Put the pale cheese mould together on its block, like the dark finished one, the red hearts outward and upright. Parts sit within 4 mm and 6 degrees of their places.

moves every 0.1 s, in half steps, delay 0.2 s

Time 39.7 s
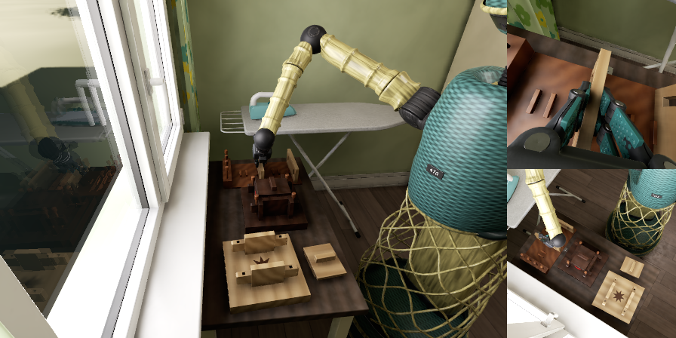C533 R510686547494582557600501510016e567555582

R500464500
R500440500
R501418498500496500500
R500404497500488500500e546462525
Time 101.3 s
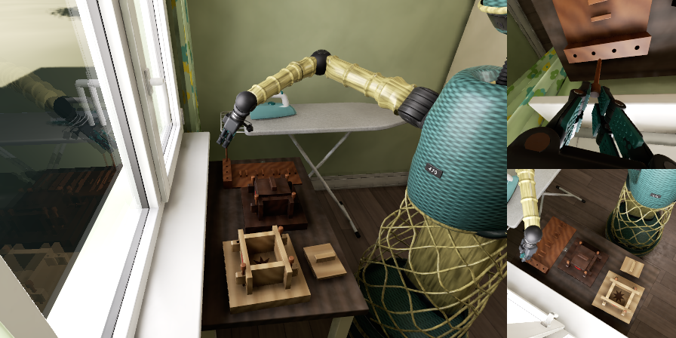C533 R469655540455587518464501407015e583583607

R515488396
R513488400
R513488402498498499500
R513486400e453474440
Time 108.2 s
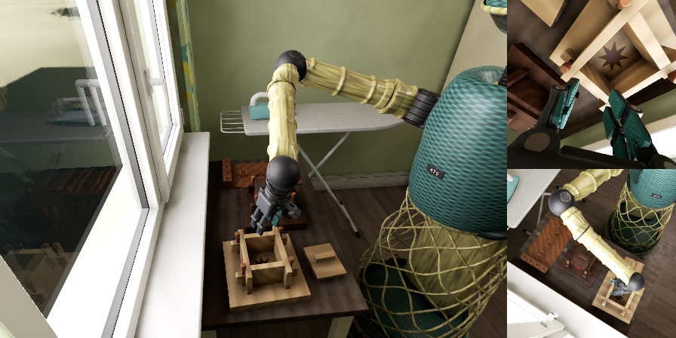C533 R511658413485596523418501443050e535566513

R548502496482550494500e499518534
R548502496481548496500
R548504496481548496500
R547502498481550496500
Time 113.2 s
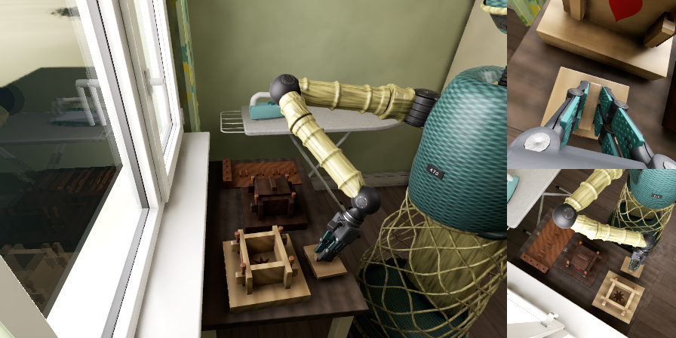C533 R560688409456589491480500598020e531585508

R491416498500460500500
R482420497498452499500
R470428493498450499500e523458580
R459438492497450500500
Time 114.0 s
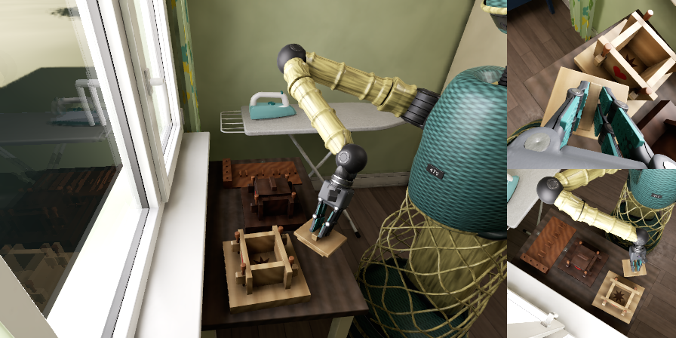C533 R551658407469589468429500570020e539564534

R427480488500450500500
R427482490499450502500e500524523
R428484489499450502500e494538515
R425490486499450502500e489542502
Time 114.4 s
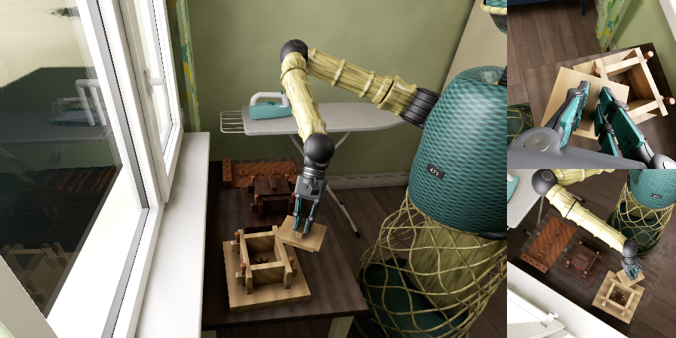C533 R535652404483590459408500538020e542563542

R422496487499450502500
R425510486499456502500
R431526488499468502500
R454536491499480502500
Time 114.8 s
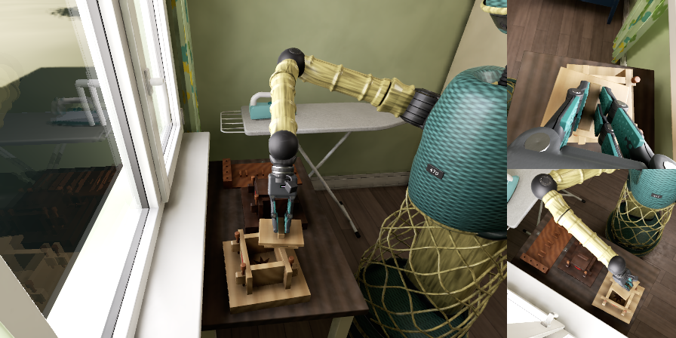C533 R519650402500590456400500501020e540572543

R481536496
R496522499500498503500
R500508500
hold
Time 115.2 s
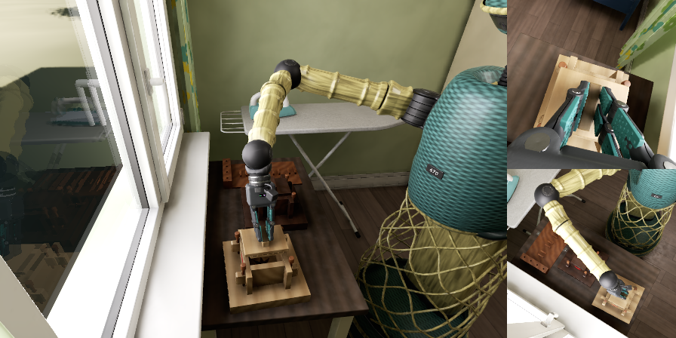C533 R508657400508590456401501484020e537580539

hold
hold
hold
hold
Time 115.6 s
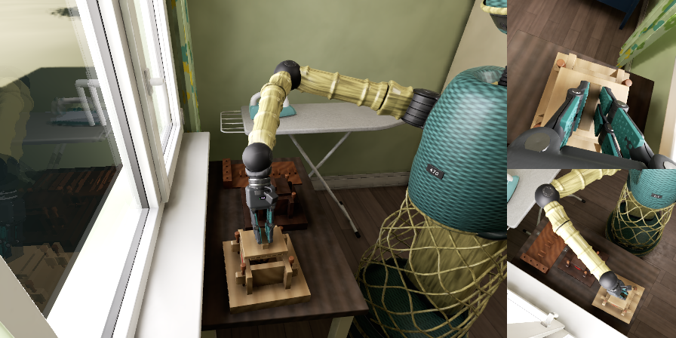C533 R508658400507590456401500484020e536581538

R502496501
hold
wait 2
R501504498
R502510497501500498500
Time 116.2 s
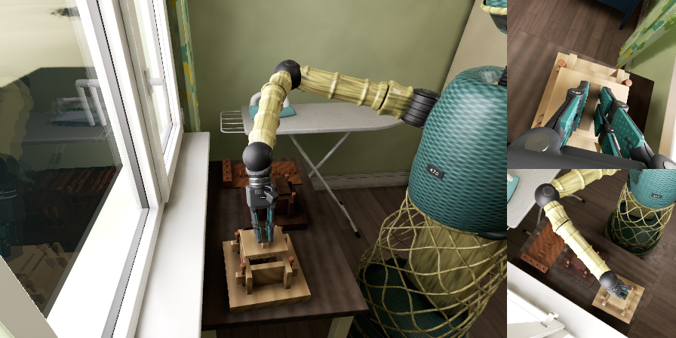C533 R508658401507590456401500484020e536580538

R502514497
R500514497
R500512500
R502510501
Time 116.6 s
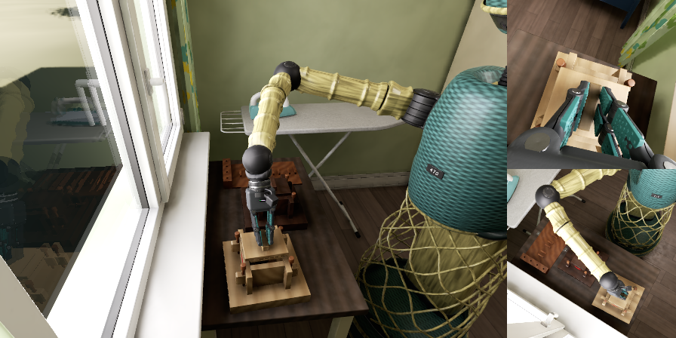C533 R508661400508590457401501484020e536581538

R503510500
R501510498
R500508500
R500506500
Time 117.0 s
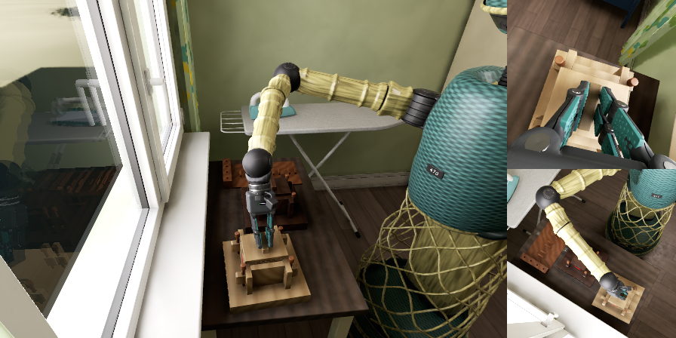C533 R508663400508590457401501484020e536583537

hold
hold
hold
R501502498498500499540
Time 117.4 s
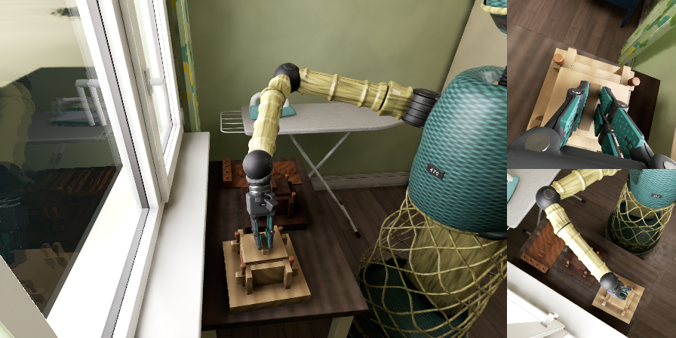C533 R508664400507590457401500484020e536583537

R501502498498500499540
R500500500498500499540
R500500500500500500540
R501500498500500500525
hold
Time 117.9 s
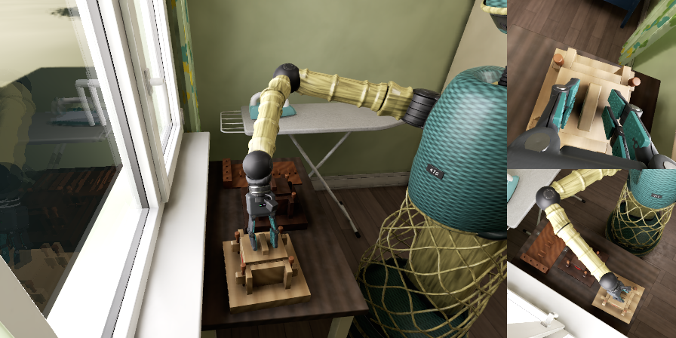C533 R508665400507590457401500484060e536583537

hold
hold
R502492501
R500478500
R499460502
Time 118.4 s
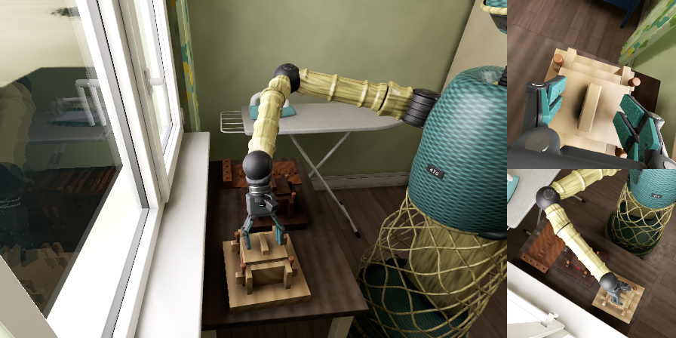C533 R508665400507590457401500484085e536583537

R499444504
R499434514
R496434525
R494436531
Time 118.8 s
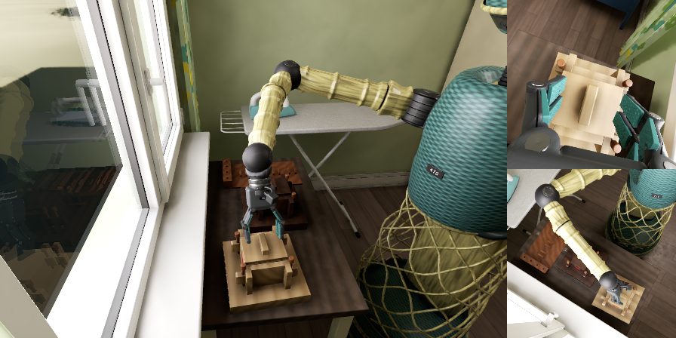C533 R508657400507590456401500484085e537580538

R494440531
R494450528
R497464520
R499478512
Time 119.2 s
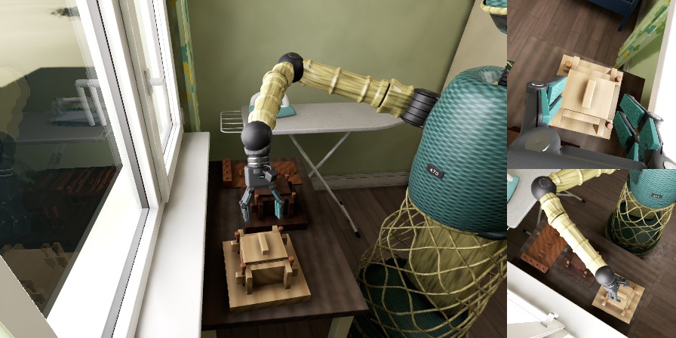C533 R507643407507590456401500484085e540574545

hold
R500498500
hold
hold
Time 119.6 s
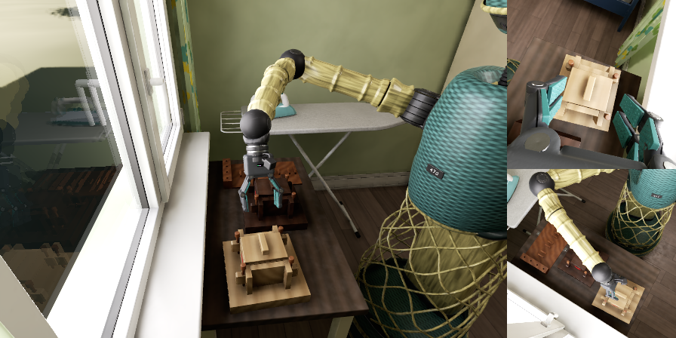C533 R506637410507590456401500484085e541572548

hold
hold
hold
hold
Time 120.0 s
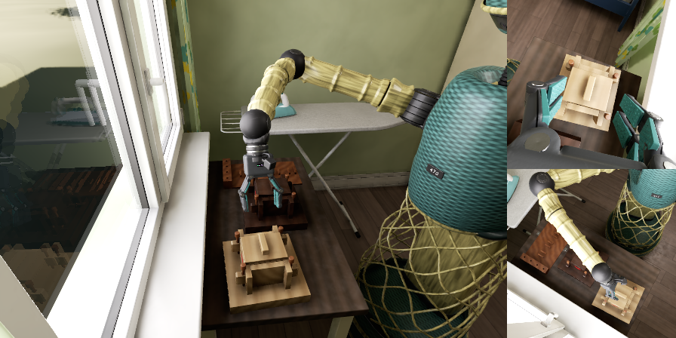C533 R506637410507590456401500484085e541572548

hold
hold
hold
hold
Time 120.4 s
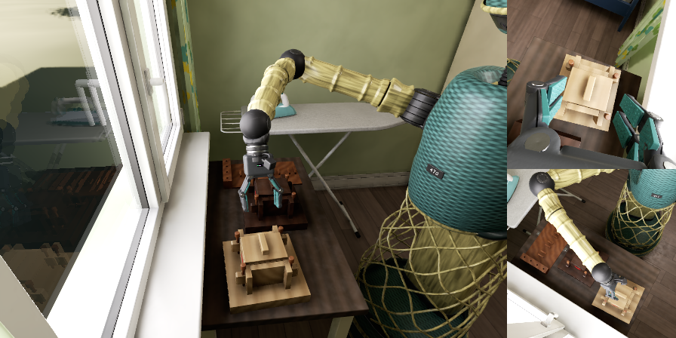C533 R506637410507590456401500484085e541572548

done
